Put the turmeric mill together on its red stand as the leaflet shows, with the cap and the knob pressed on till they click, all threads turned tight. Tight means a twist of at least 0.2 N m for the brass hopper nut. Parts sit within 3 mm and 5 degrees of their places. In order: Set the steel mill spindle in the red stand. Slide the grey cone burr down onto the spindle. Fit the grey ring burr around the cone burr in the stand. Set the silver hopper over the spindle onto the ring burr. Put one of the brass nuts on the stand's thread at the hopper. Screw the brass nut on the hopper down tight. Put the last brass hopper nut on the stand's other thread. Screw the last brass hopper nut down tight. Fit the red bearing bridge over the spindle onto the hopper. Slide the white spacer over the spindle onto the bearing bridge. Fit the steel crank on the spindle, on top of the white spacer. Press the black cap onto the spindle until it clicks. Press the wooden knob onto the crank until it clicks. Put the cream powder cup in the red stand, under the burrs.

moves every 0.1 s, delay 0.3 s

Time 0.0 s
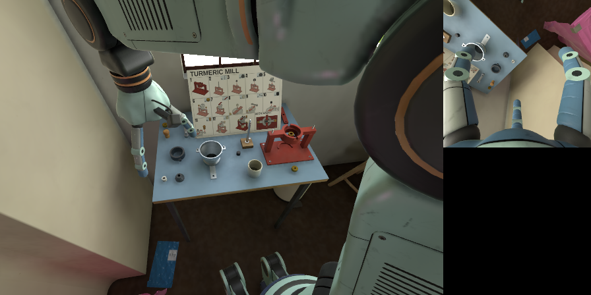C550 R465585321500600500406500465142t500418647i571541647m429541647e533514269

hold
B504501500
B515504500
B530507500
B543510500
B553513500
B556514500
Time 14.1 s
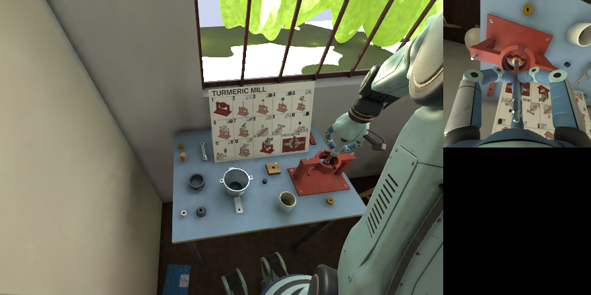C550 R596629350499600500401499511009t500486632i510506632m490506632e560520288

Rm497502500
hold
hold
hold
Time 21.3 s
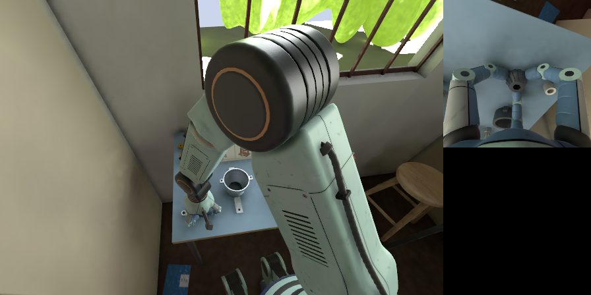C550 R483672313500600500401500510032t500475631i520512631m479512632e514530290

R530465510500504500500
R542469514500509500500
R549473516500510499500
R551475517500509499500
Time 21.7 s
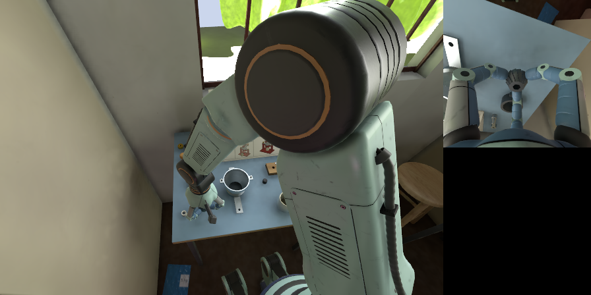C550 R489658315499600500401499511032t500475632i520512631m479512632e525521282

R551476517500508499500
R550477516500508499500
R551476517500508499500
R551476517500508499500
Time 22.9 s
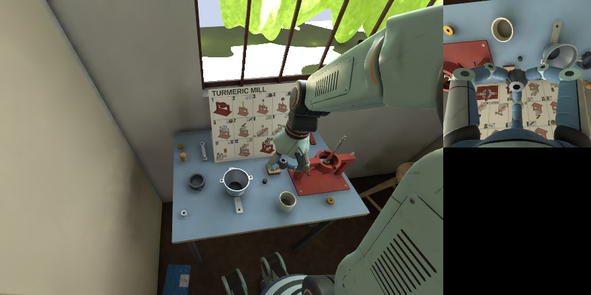C550 R553625336499600500412499548032t500475632i520512631m479512632e546511266

R552477517500509499500
R550477517500509499500
R546479515500508499500
R540483513500507499500
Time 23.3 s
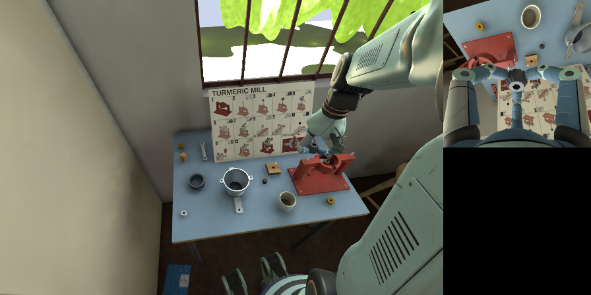C550 R575615343499600500418499558032t500475632i521511631m479512632e549513272

R528496509500505499500
R516508506
R506508503
hold
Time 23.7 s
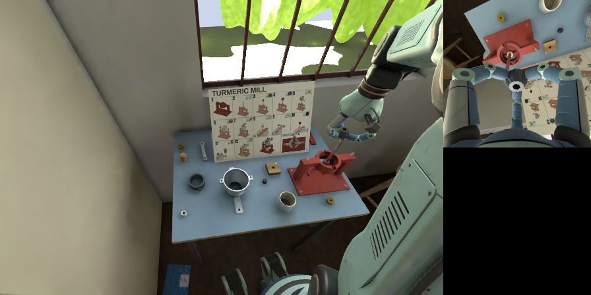C550 R594607349499600501426499567032t500475632i521511631m479512632e555515279

R500500499
hold
hold
hold
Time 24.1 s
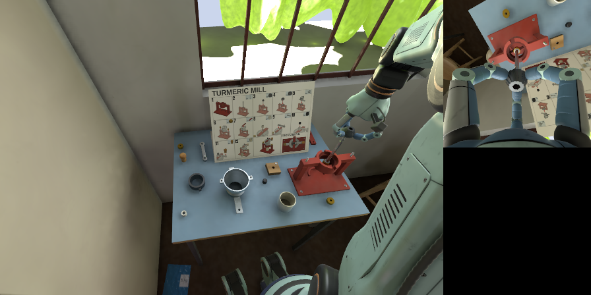C550 R597609350500600500426499568032t500475632i521511631m479512632e556516280

R499501500500500499500
R499502501
R500503501500501499500
R500504500
R500505500
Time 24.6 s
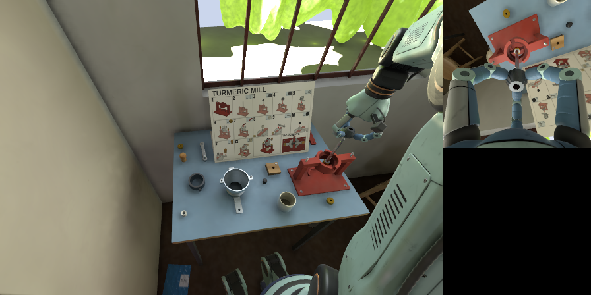C550 R597610350500600500426500567032t500475632i521511631m479512632e556516280

R500505500
R500505500
R500504500
R500504500
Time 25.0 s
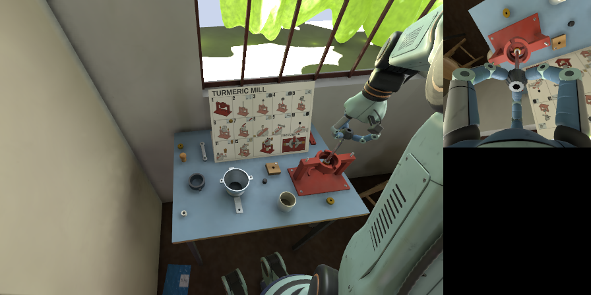C550 R597612351501600500427500568032t500475632i521511631m479512632e556516281

R500504500
R500505500
R500505500
R500505500
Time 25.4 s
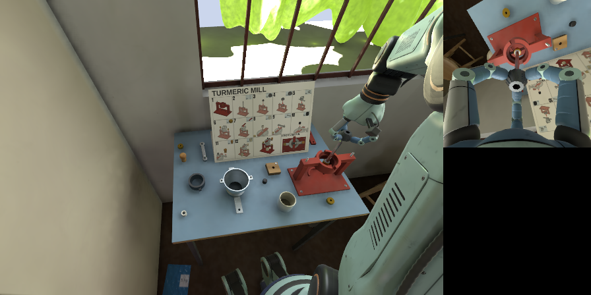C550 R597614350501600500427501568032t500475632i521511631m479512632e556516281

R500505500
R500505500
R500505500
R500505500
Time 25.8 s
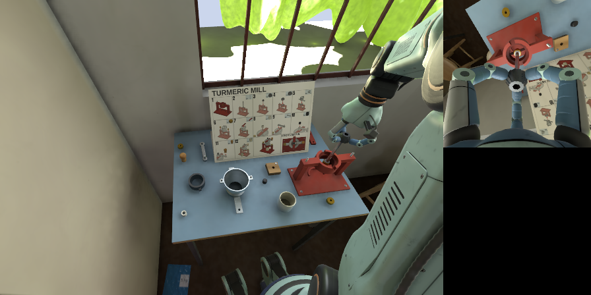C550 R597616351501600500427500568032t500475632i521511631m479512632e557517282

R500504500
R500503500
R500503500
R500502500
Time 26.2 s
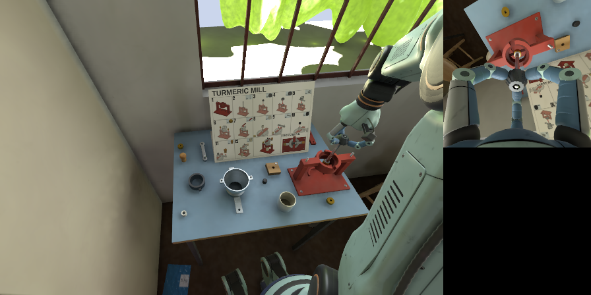C550 R597618351501600500427501568032t500475632i521511631m479512632e557517283

hold
hold
R500506500
R500512500
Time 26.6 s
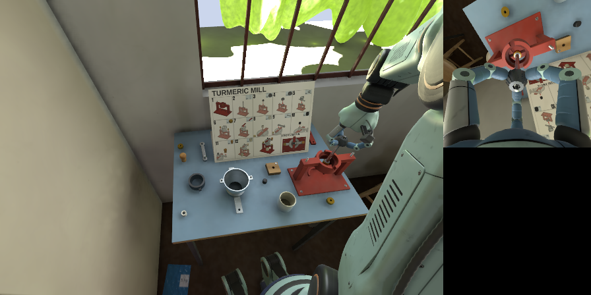C550 R597620350501600500427500568032t500475632i521511631m479512632e557517283

R499517500
R500521500
R500522500
R500521500
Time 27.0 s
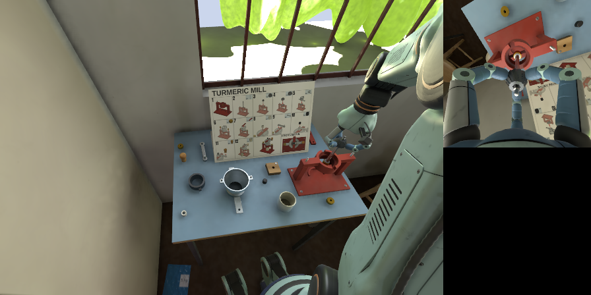C550 R597623351501600500427500568032t500475632i521511631m479512632e558518285

R500516499
R500511500
R500505500
R500502500
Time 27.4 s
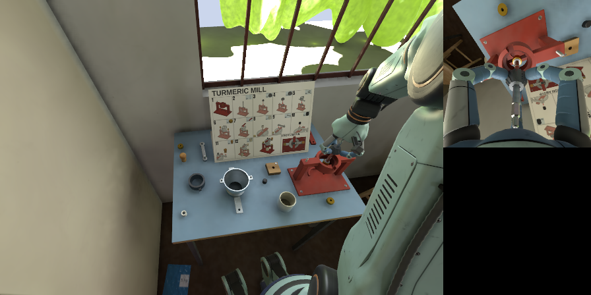C550 R597633350501600500427501568032t500475632i521511631m479511632e560520289

hold
hold
hold
R500500500
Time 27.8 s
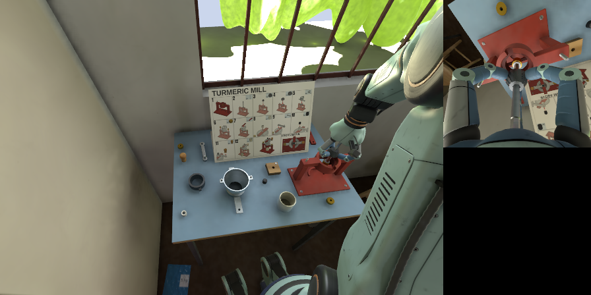C550 R597634351501600501427500568032t500475632i521511631m479511632e560521290

hold
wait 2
R500500500
hold
hold
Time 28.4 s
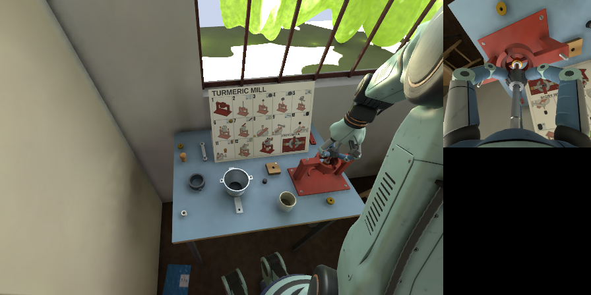C550 R597634351501600500427500568032t500475632i521511631m479511632e560521290

hold
Ri494497498
Rt500502499i497498499m503498498
Rt500499500i500500499m499500500
Rt500498500i502501499m498501500
Rt500496500i504502500m497502500
Rm497502500
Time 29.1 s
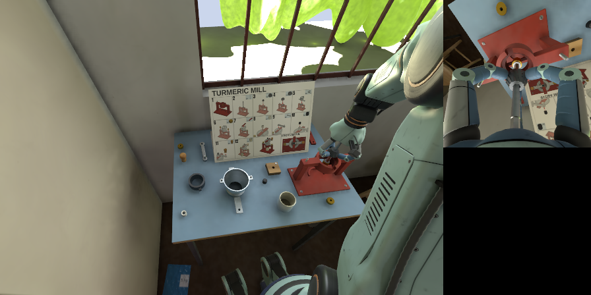C550 R597634351501600500427500568033t500475632i521511632m479512632e560521290

Ri503502500
Ri502502501
Rm499501501
Rt500500501
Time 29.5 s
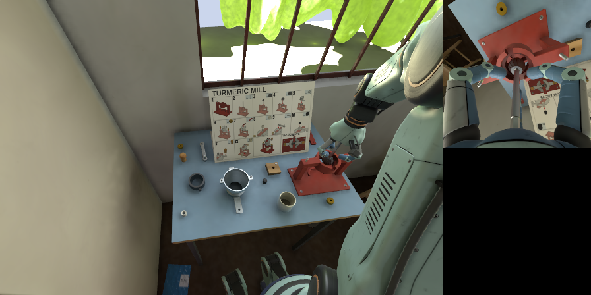C550 R597634351501600500427500568040t500471632i524513632m475513632e560521290

Rm499501500
hold
hold
R500492500500500501500
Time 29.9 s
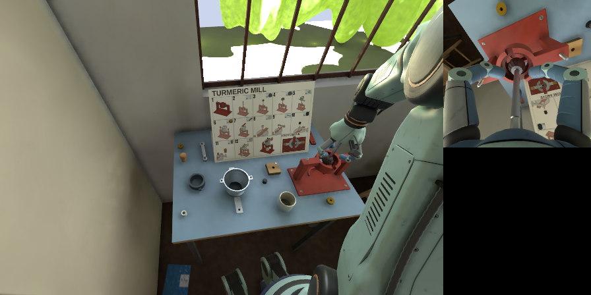C550 R597634351501600501427500568043t500470632i526515633m474514633e560521290

R501484499499500502500
R501487499
hold
hold
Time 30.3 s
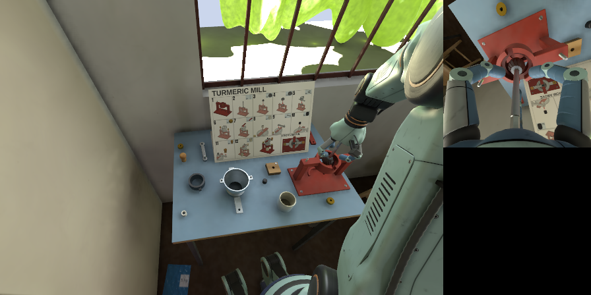C550 R597632350500600500427500568044t500470633i526515633m474515632e560520288

hold
Rt500498502i502501502m498501502
Rt500487509i511507510m489507510
Rt500473514i528516515m473516515
Rt500461512i536521512m464521512
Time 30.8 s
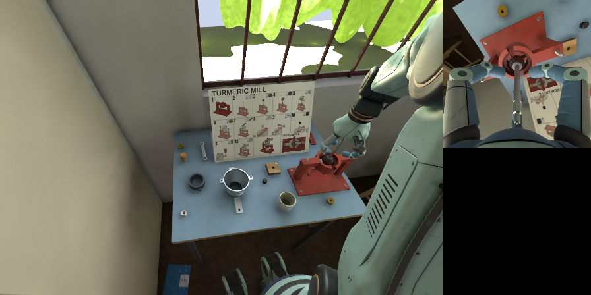C550 R597630350499600500427500568044t500470633i526515633m473515633e560520288

Rt500465505i532519504m468518504
Rt500476500i520511499m480511499
Rt500488498i509505498
Rm497502499
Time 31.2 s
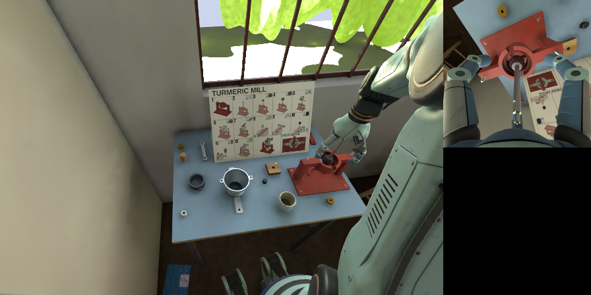C550 R597630350499600500427500568126t500430649i562536649m438536648e560520288

Rt500498499
R495496500500499500500t500512500i490494500m510494500
R487489499500497500500t500513500
R474490498500495500500t500511499i491495499m509495499
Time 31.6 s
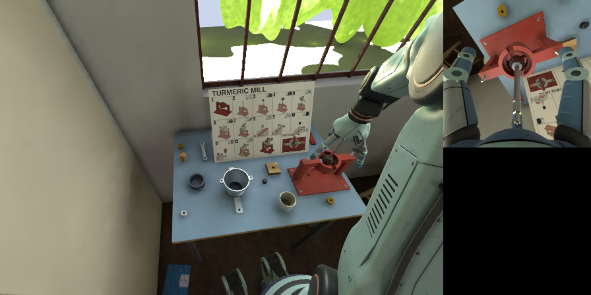C550 R597630350499600500427500568142t500419647i571541647m429541647e560520288

R459499497500492500500t500506499i492496499m509495499
R449506497500490500500t500505500i491495500m510495500
R445508497500489500500t500505500i490494500m511494500
R444509497500488501500t500505500i490494500m511494500
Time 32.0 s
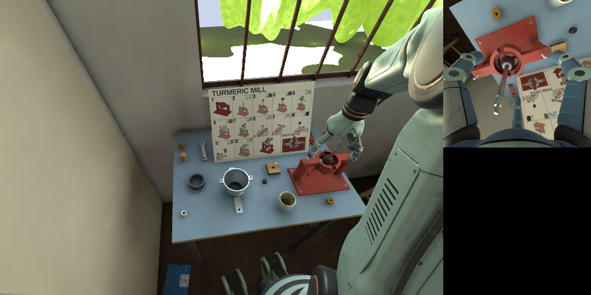C550 R586627350500600500422500562118t500433646i558534647m442533647e555517284

R444509496500488501500t500507500i490494500m510494500
R443509496500489501500t500508500i491495500m504497500
R444508497500489501500t500508500i496498500m504497500
R444509497500489501500t500508500i497498500m503498500
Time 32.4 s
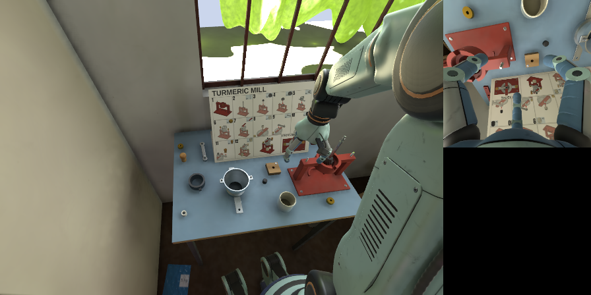C550 R561631348500600500412500548094t500440647i546527647m455526647e548516280

R444509497500489501500t500497500m502499500
R443509496500488501500t500502500i493496499m508496499
R443509496500488501500t500505500i499500500m501500500
R445509497500489501500t500505500
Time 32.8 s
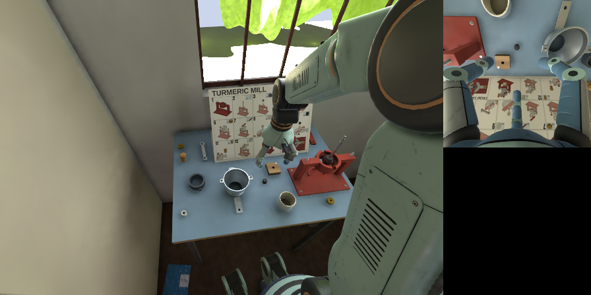C550 R537635347500600500405501532082t500448647i541524647m458524647e543516281

R444509497500489501500t500501500i502501500m498501500
R444509497500489501500t500502500m499501500
R444509497500489501500i501500500
R444510496499488501500
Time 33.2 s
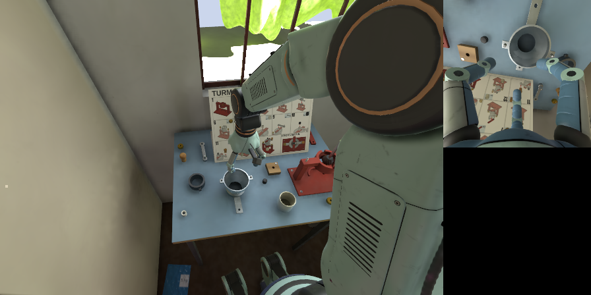C550 R512639345501600500401501515078t500451647i540523647m460523646e536519284

R445511496499485501500
R452517498500488501500
R464527498500494501500
R477533499
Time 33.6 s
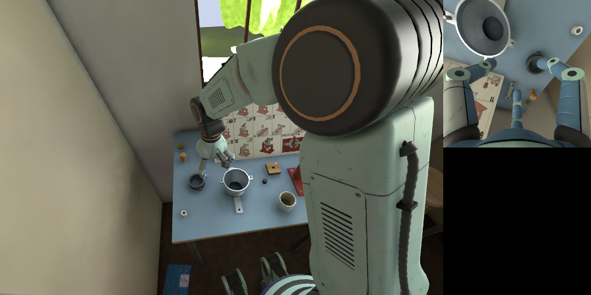C550 R488643343501600499400501496077t500453647i540523647m460523646e525524289

R490531500
R498522500
hold
R501502500
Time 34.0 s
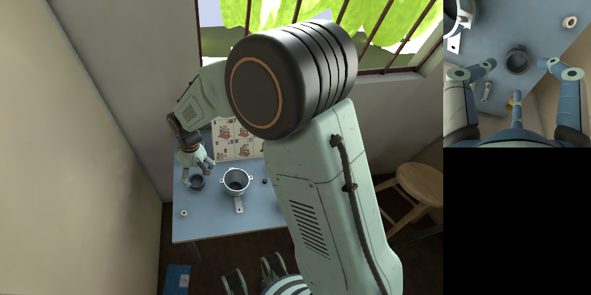C550 R477656343501600499400500490077t500453647i540523647m460523646e516532296

hold
hold
R501508500501504500500
R502516501501506500500
R501517501500504500500
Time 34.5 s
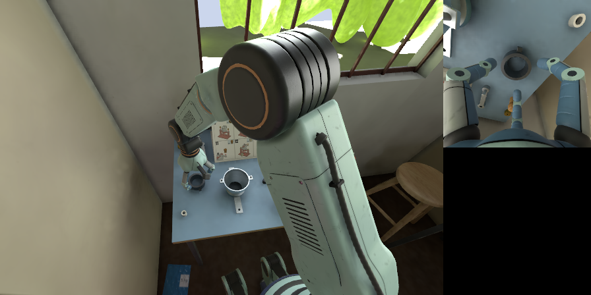C550 R477658343500600499400500490077t500453647i540523647m460523646e516533297

R500513500500502500500
R500507499
hold
hold
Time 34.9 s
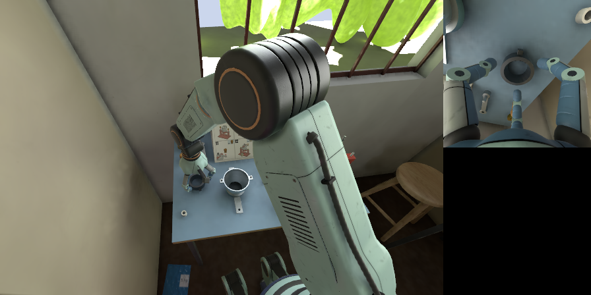C550 R477664343500600499400500496077t500453647i540523647m460523646e514536299

hold
Rt500505500i496498500m504497500
hold
Rt500505500i496498500m504497500
Rt500505500i496498500m504498500
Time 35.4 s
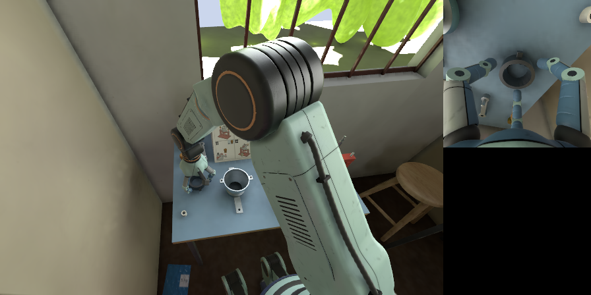C550 R477665343500600500400500497076t500454647i540523647m460523646e514537300

Rt500505500i496498500m504498500
Rt500505500i495497500m504498500
Rt500501500i495497500m500501500
Ri495497500
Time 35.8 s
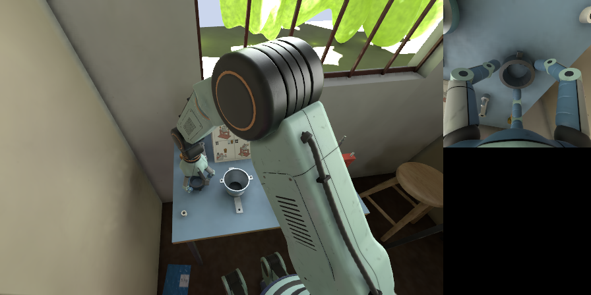C550 R477665343500600500400500497064t500461647i535520647m465520647e514536300

Rt500507498i492496498m509495498
Rt500515496i485491495m517490495
Rt500520494i478487491m524485491
hold
Rm524485491
hold
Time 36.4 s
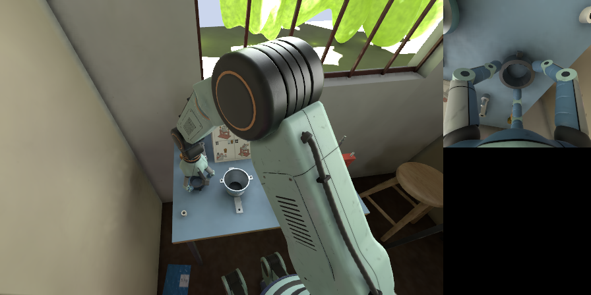C550 R477665343500600500400500497060t500463646i531518647m465521647e514536300

hold
R500489500
R501477501
R505464501
R512456501
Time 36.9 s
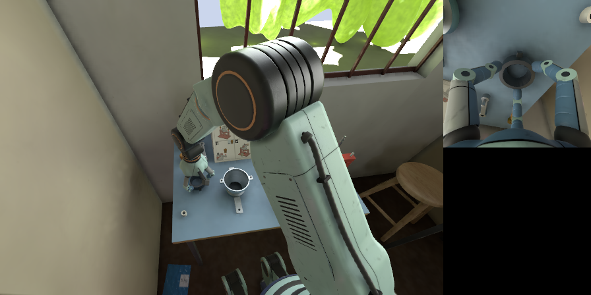C550 R477663342500600500400500497060t500463646i531518646m465521647e514536299

R525454501500501500500
R537458502500503500500
R547465503500504500500
R553472504500504499500
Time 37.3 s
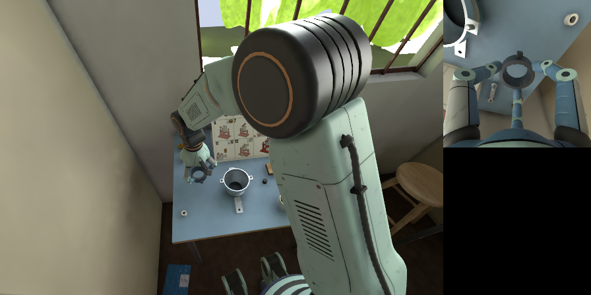C550 R483646343500600500400500497060t500463646i531518646m465521647e523526291

R555476504500504499500
R553477504500504499500
R554477503500504499500
R554477503500503499500
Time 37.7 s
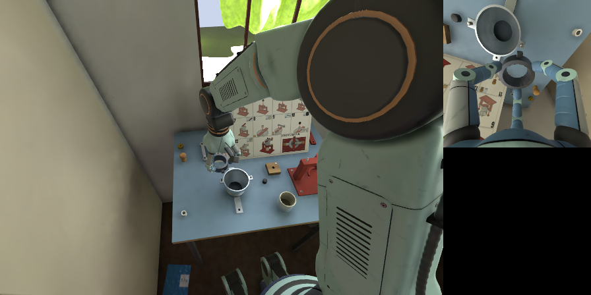C550 R505633344499600500400499503060t500463646i531518646m465521647e535518282

R555476504499503499500
R555476504499504499500m524484491
R555476504500504499500
R555476504501504499500
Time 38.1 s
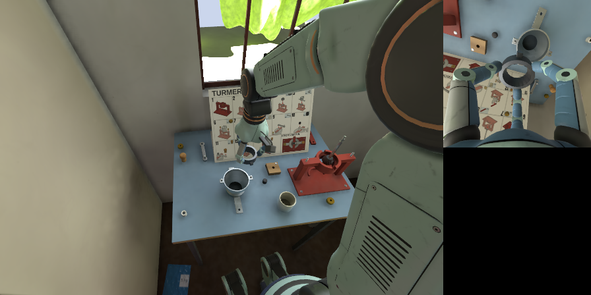C550 R528623346499600500400499509060t500463646i531518646m465521647e542514274

R555477504500504499500
R556476504500504499500
R556476504500504499500
R555477504500504499500
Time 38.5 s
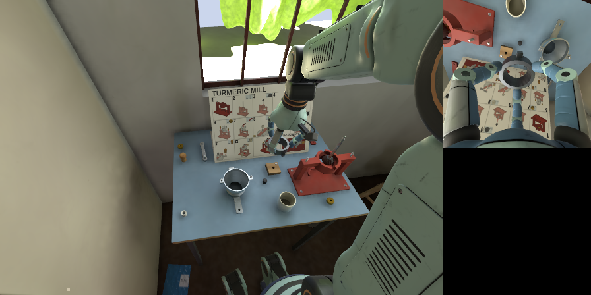C550 R552613347499600500401499515060t500463646i531518646m465521647e546512269

R555477504500504499500
R555480504500504499500
R554495504500504499500
R548513504500503499500
